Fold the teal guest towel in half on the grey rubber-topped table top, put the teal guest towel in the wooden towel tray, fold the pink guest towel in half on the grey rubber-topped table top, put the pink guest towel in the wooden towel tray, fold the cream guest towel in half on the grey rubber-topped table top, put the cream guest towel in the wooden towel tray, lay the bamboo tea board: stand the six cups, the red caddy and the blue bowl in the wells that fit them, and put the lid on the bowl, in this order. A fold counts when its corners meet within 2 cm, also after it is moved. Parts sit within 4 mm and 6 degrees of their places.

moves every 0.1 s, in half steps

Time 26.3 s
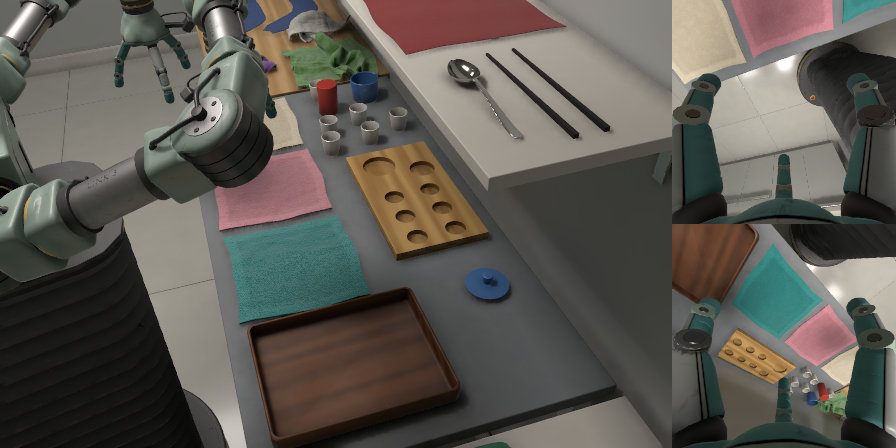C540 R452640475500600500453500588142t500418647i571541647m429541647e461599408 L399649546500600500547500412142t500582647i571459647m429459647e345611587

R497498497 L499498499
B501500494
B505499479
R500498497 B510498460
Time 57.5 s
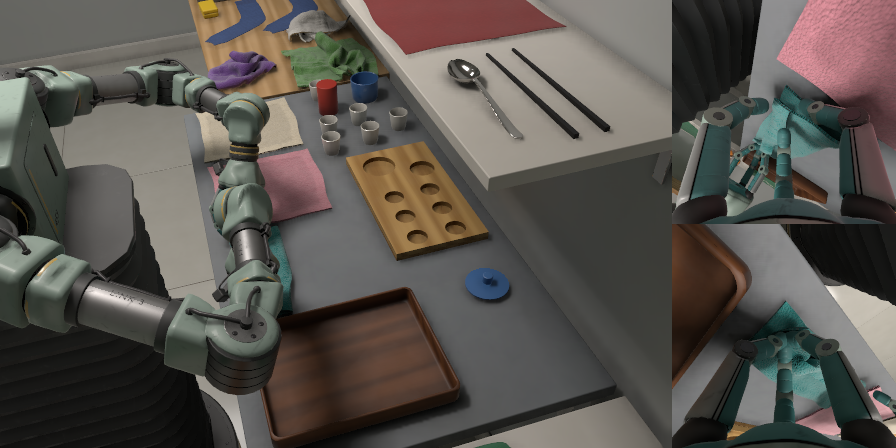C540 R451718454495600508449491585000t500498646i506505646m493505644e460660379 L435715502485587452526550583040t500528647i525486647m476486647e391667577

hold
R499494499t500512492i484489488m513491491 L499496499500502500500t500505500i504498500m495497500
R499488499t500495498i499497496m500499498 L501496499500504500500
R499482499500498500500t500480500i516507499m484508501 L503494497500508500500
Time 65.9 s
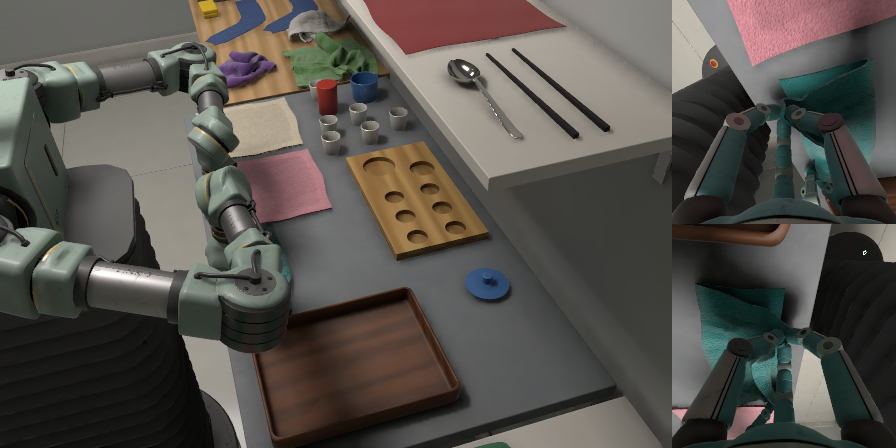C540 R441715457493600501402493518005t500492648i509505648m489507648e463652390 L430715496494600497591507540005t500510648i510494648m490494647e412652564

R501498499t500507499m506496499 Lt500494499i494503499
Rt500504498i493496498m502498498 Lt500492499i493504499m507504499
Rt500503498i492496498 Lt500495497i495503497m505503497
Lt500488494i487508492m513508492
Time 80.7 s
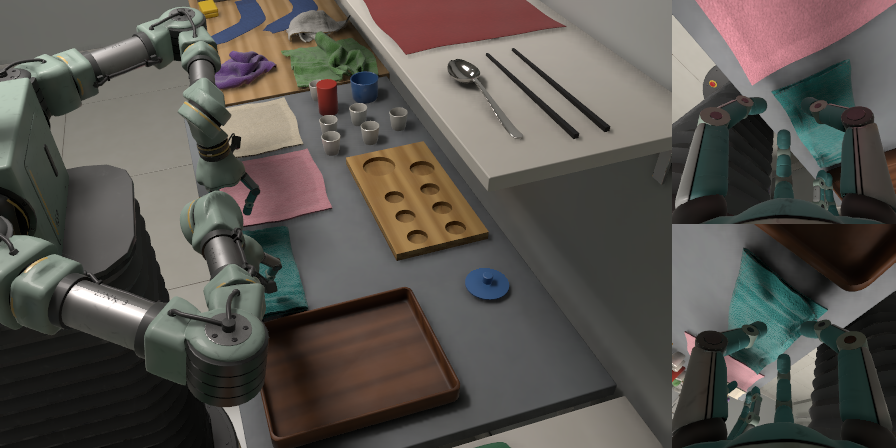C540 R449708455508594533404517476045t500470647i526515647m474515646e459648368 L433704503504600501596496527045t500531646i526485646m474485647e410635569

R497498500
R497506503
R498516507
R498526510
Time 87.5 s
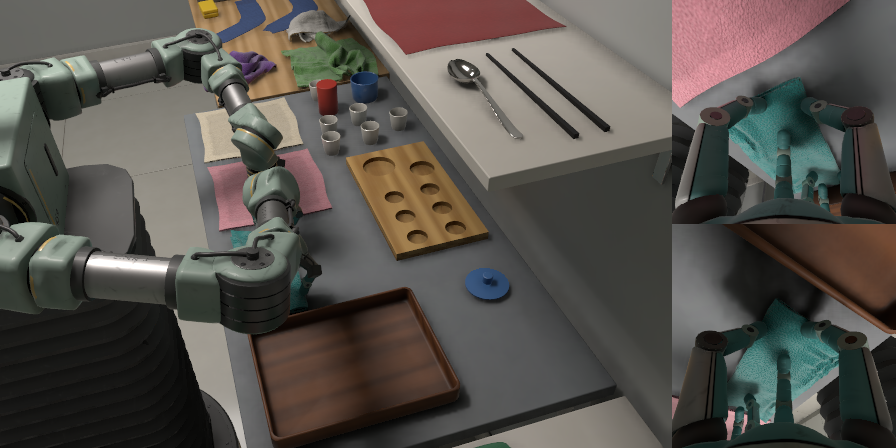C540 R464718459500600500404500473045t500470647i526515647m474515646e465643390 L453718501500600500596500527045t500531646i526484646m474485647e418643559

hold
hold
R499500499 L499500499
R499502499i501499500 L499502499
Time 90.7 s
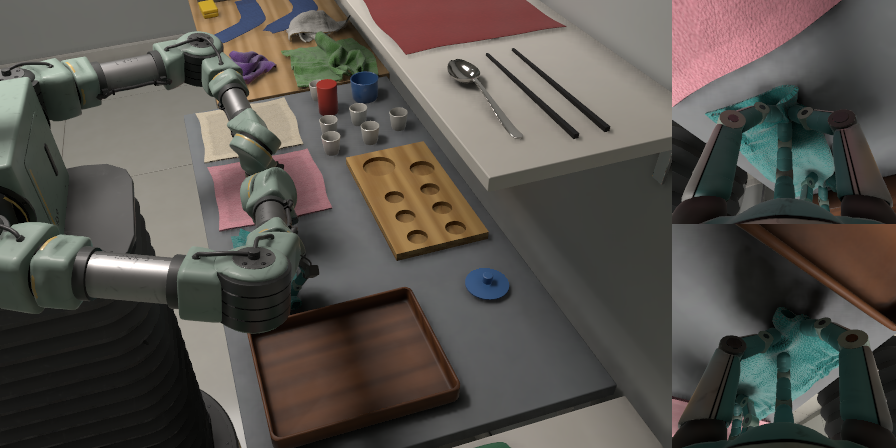C540 R463719459500600500404500473031t500488647i528513646m477513646e465644391 L453720499501600500596499527007t500514643i510496642m491496642e418645558

R489504502t500506500 Lm518509488
L492504491
R489504502t500506499i499503500 L492504491
Rt500507499
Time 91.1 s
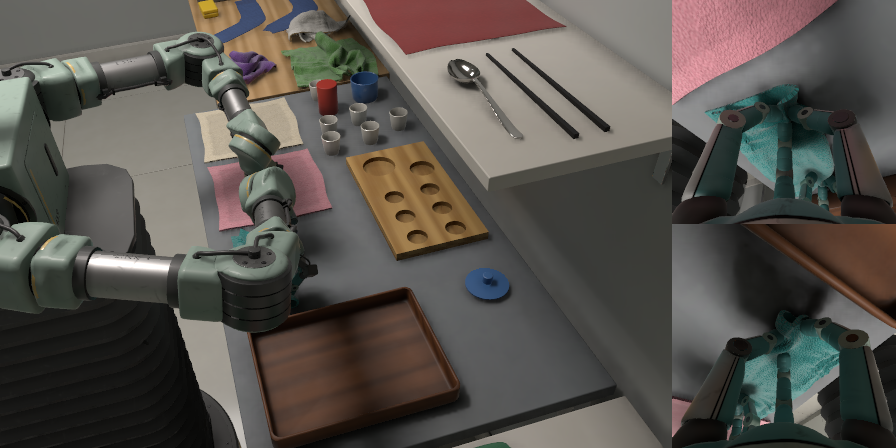C540 R462719460500600500404501473028t500492647i528513646m477513646e465644391 L453720499501600500596499527007t500514643i510496642m491496642e418645558

Rt500507499 L492502494m518509488
Rt500507499
Rt500509495i489497498m508495498
Rt500517489i479490492m518489492
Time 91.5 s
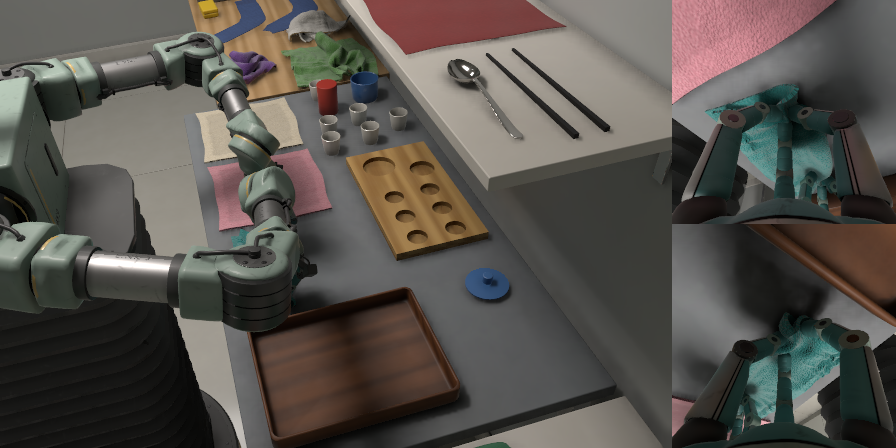C540 R462719460500600500404500473023t500497647i526513646m479513645e465644391 L452720499501600500596499527007t500514643i510497642m491496642e418645558

Rt500522484i471485486m526484485
Rt500519487
Ri480489489m522486487
hold
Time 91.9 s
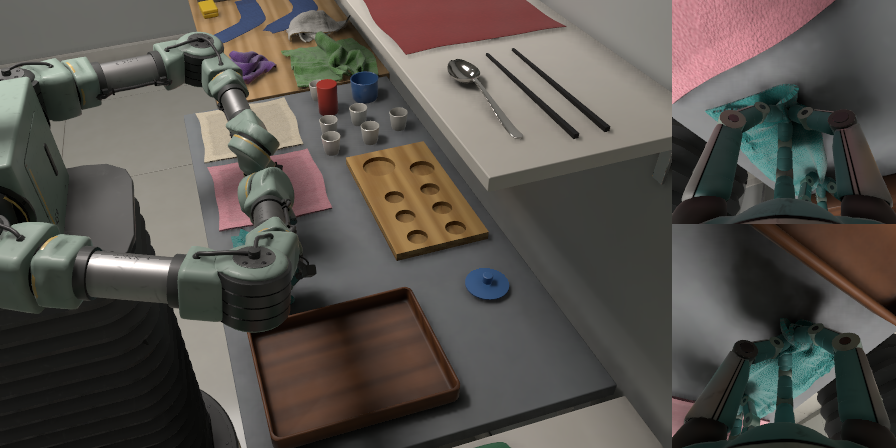C540 R462719460500600500404500473013t500501644i518511643m482512644e465644392 L452720498501600500596499527007t500514643i510497642m491496642e418645558

hold
R495496497 L493498495
R495490497 L492492494500500503500
R495482497 L491480492
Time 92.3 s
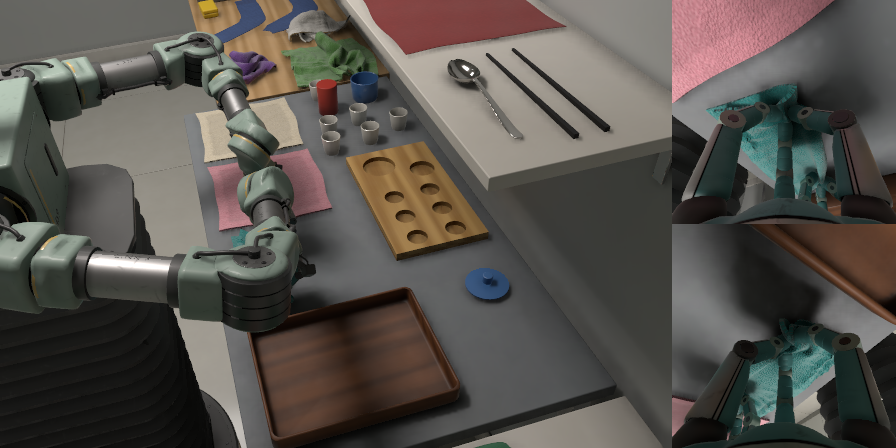C540 R461718460500600500404500473012t500501644i517511643m483512644e465644391 L452719498500600500596500527007t500514643i510496642m491496642e418644558

R493474498 L489472494
R493466498 L490464495499500501500t500485493
R490462498499500499500 L489460496
R489462496 L489458496t500485492i481509488m519510487
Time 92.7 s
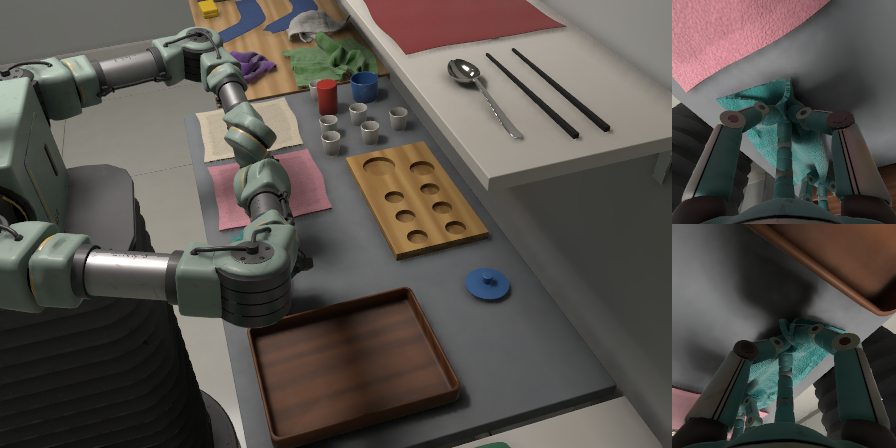C540 R460714460500600500404500473012t500501644i517511643m483512644e465641391 L451714497500600500596500527007t500513644i510496642m491495643e418642558

R486464496 L488460495
R489468496 L489466496
R490474498 L492472497
L493482498
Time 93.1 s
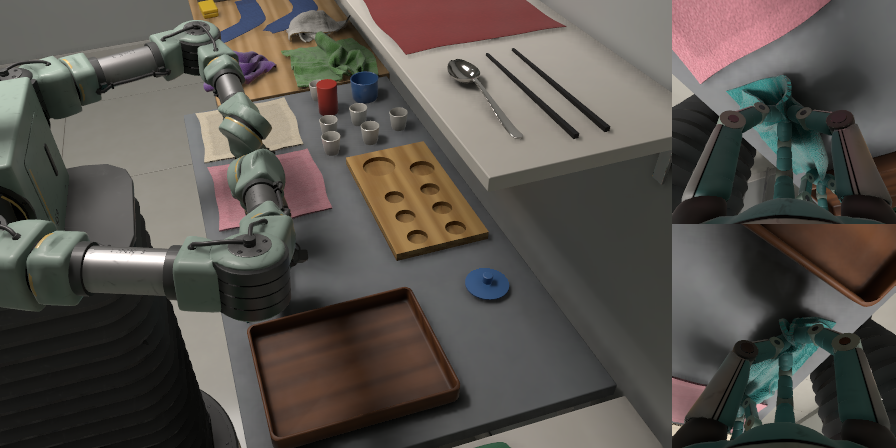C540 R459709459500600500404500473012t500501644i517511643m483512644e465638391 L449709497500600500596501527007t500513644i510496642m491495643e418639559

hold
hold
hold
hold
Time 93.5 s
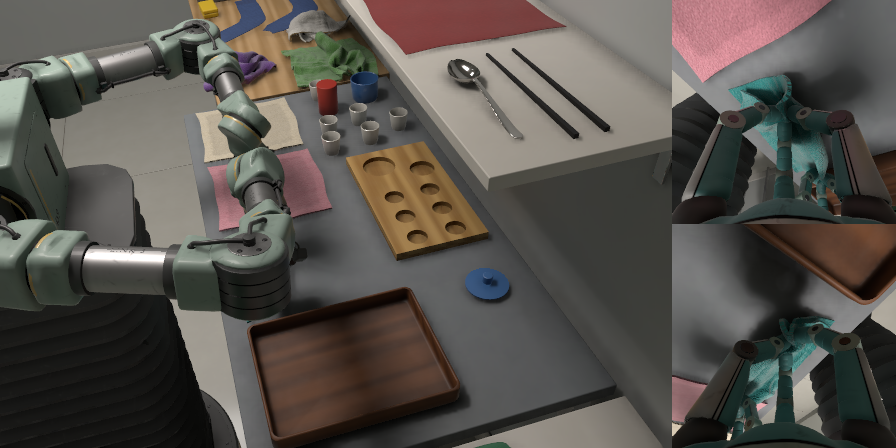C540 R459709459500600500404500473012t500501644i517511643m483512644e465638391 L449709497499600500596501527007t500513644i510496642m491495643e418638559

R499500499 L499500499
R500504500 L500504500
R501512499 L500512500
R503518500 L501520501
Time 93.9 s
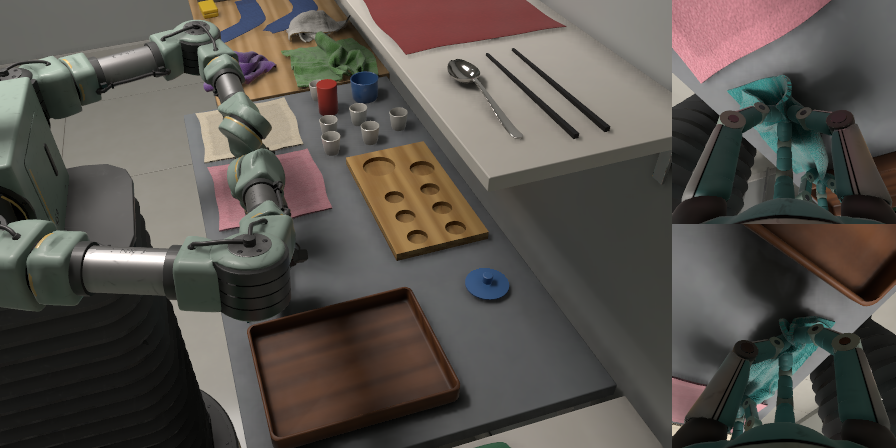C540 R459710459500600500404500473012t500501644i517511643m483512644e465638391 L449710497499600500596501527007t500513644i510496642m491495643e418638559

R503522500 L503524500
R504522502 L504526502
R504522502 L504524502
R504522502 L505524503
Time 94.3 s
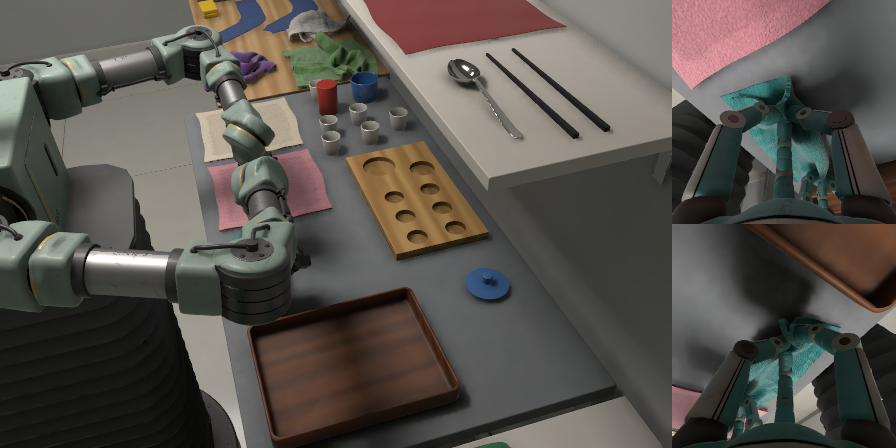C540 R460714460500600500404500473012t500501644i517511643m483512644e465641391 L450714497499600500596501527007t500513644i510496642m491495643e418641558

R506522500 L505524503
R504522499 L505524503
R504520499 L504520502
R501514499 L501514501
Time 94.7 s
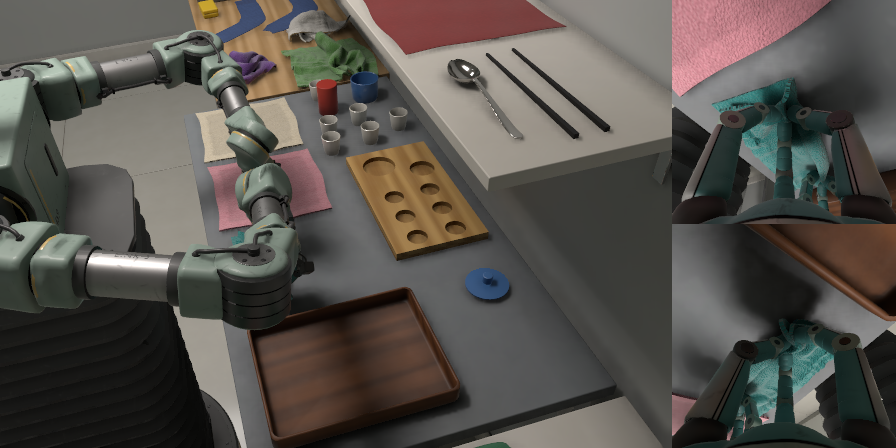C540 R461717460500600500404500473012t500501644i517511643m483512644e465643392 L451718498499600500596501527007t500513644i510496642m491495643e418644558

R500508500 L501508501
hold
hold
hold
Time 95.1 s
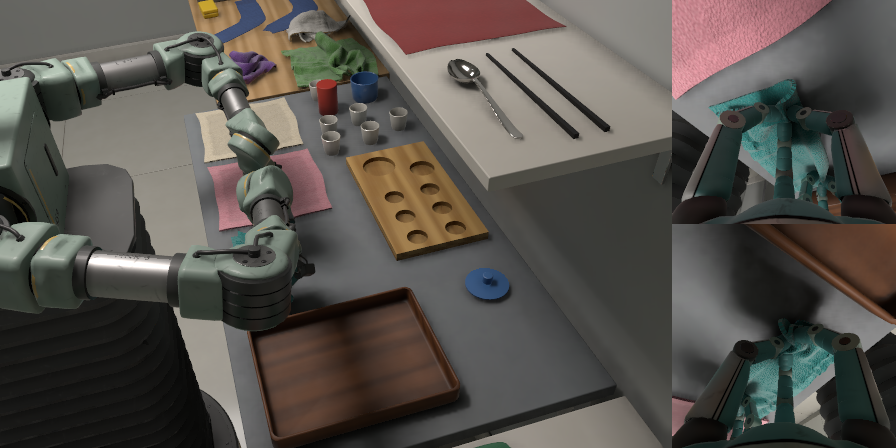C540 R461718460500600500404500473012t500501644i517511643m483512644e465644392 L451719498499600500596501527007t500513644i510495642m491495643e418644558

hold
Lt500488493i483508490m517509489
L499498501t500499498i496501497m504502497
L498498504t500512502i510493503m489493503
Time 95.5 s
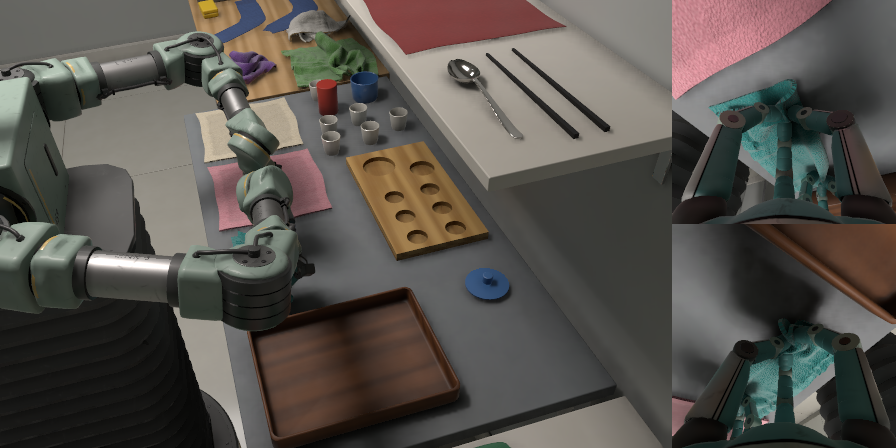C540 R461718460500600500404500473012t500501644i517511643m483512644e465644392 L451719498499600500596501527008t500514644i510495643m490495643e418644558

L500496506t500517503i516490504m484490504
L500496506t500518503i518488504m482488504
R499498499 L498496504t500514502m485490503
L498498504t500509501i510494502m488493501
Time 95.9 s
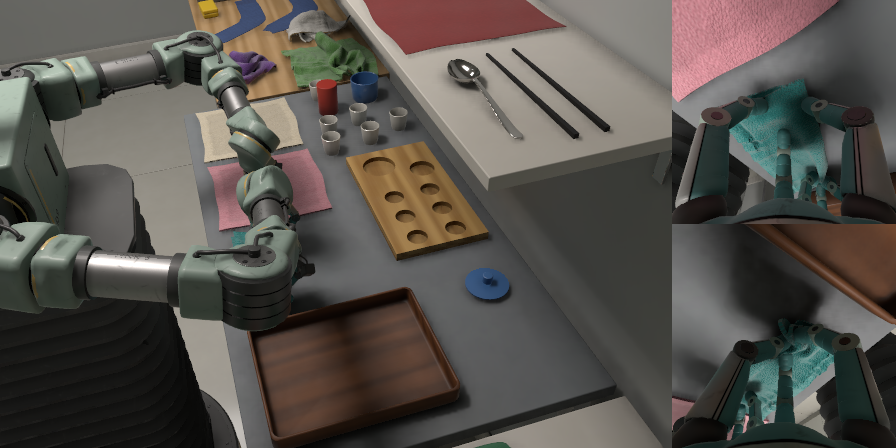C540 R461718460500600500404500473012t500501644i517511643m483512644e465644392 L452718499499600500596501527046t500533647i526485646m474485646e418644558

L498498504t500501500m491495501
Lt500495499i498501500m503502499
L498498504t500487497i486508496m515509496
Lt500481494i477514490m526515490
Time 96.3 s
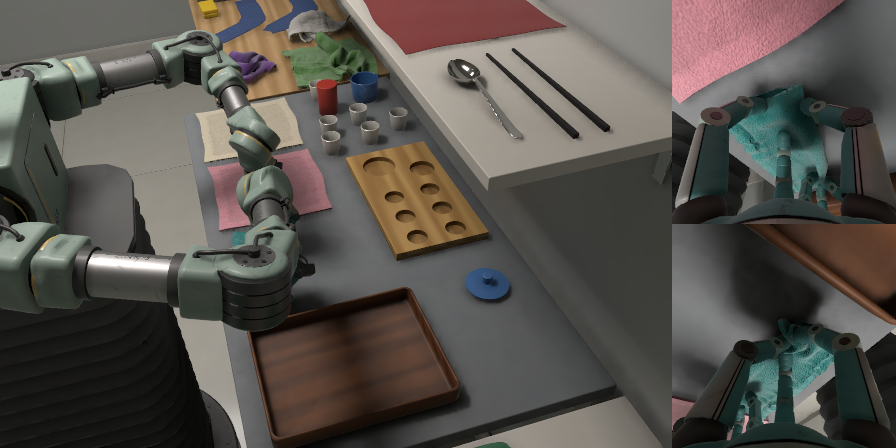C540 R461718460500600500404500473012t500501644i517511643m483512644e465644392 L452718499499600500596501527036t500527645i522487645m477487645e418644559

Lt500481492i475515487m527516487
L499496501t500489496i486508493m515509493
Lt500498501i498501501m503501500
L499492501t500503503i502497504m500498503
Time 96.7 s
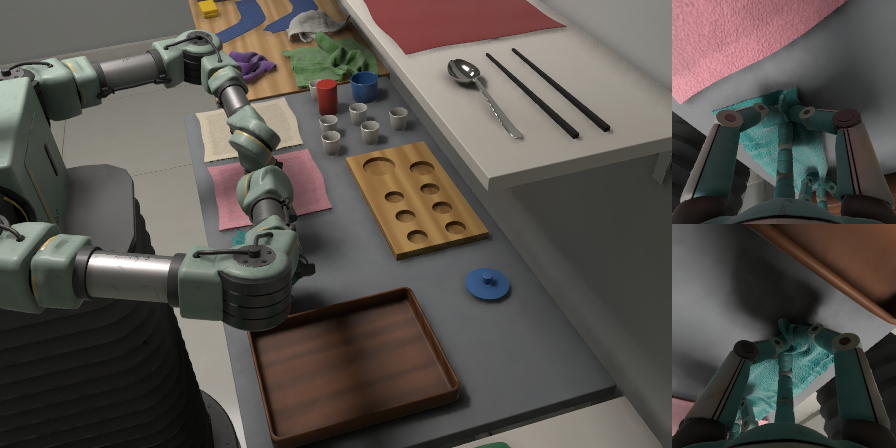C540 R461718460500600500404500473012t500501644i517511643m483512644e465644392 L452718500499600500596501527009t500515642i510496640m489496641e417644559

L499488501t500504503i504496504m498497503
L499480501i503497503m498498502
L499474499t500502502i503498503m498498502
L499472499t500502501i503498502m498498502
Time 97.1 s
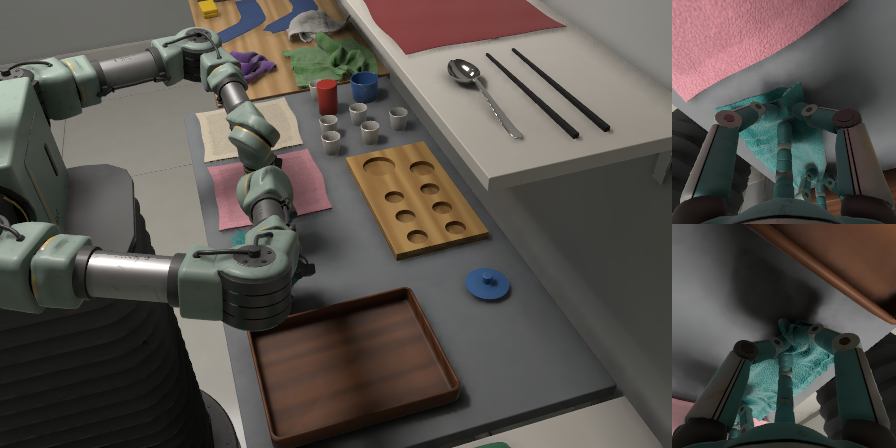C540 R461718460500600500404500473012t500501644i517511643m483512644e465644392 L452716500499600500596501527017t500519645i514492644m487493644e417643559

L499474499t500506502i509495503m490494503
Lt500510501i512493502m487492502
L497488500t500509501
hold
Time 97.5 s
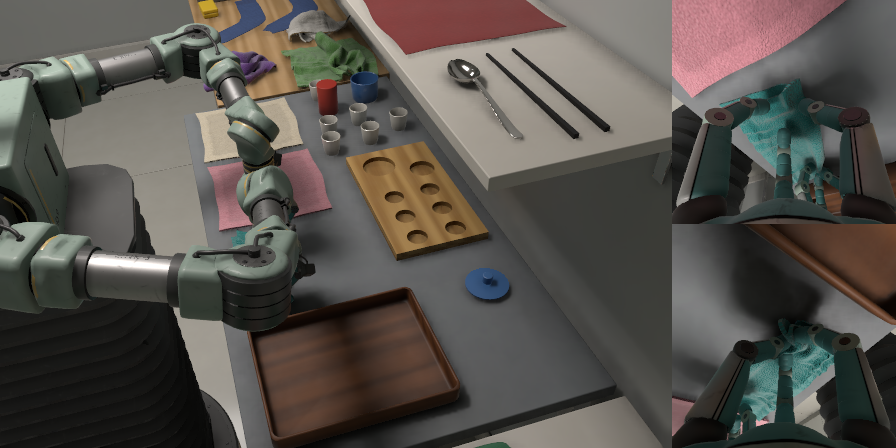C540 R461718460500600500404500473012t500501644i517511643m483512644e465644392 L452713500499600500596501527041t500529646i524486647m476486646e417641560

hold
hold
hold
L499498499t500508500i493504500m507504501
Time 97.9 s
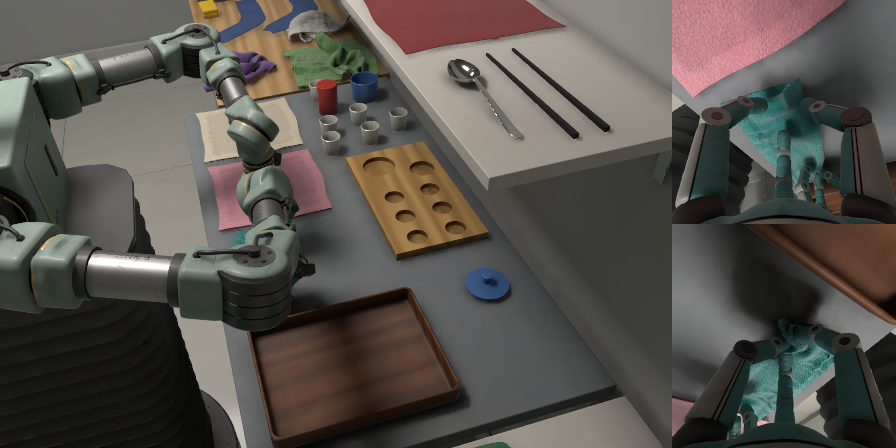C540 R461718460500600500404500473012t500501644i517511643m483512644e465644392 L452713500499600500596501527044t500530646i526485647m474485646e417640560

hold
Li493504500m507504500
hold
hold
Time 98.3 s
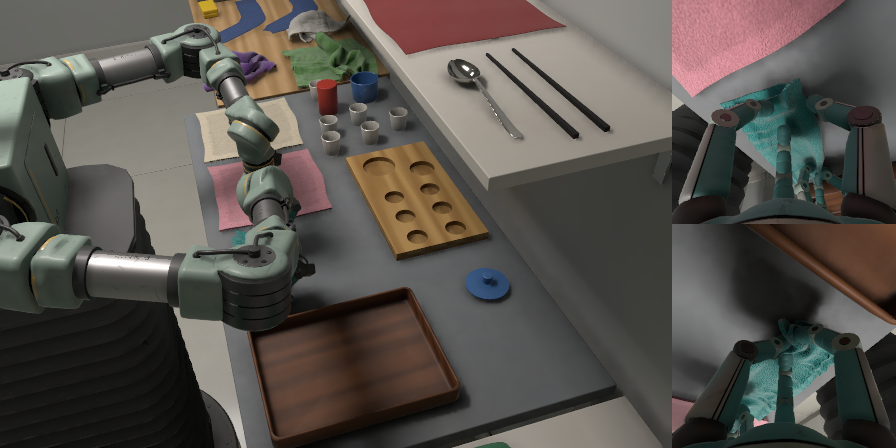C540 R461718460500600500404500473012t500501644i517511643m483512644e465644392 L452713500499600500596501527038t500537646i519489647m481489647e417641560

hold
hold
hold
hold
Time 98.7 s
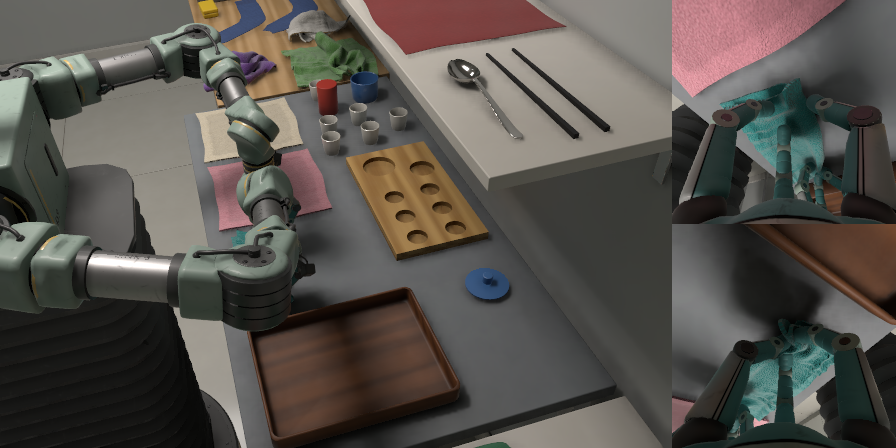C540 R461718460500600500404500473012t500501644i517511643m483512644e465644392 L452713500499600500596501527038t500538646i518489647m481489647e417641560

L496500498
L493504495
L491510492
L489512488
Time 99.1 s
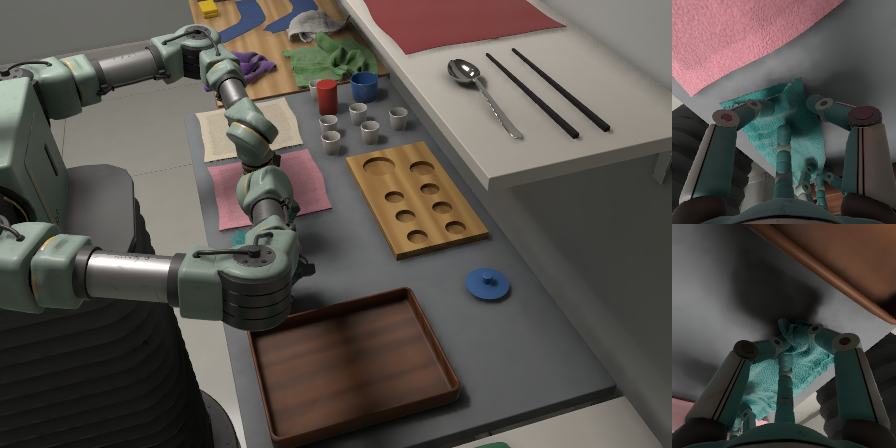C540 R461718460500600500404500473012t500501644i517511643m483512644e465644392 L451714499499600500596501527038t500538646i518489647m481489647e418641559

L489516488
L488516489
L491516492
L493512495
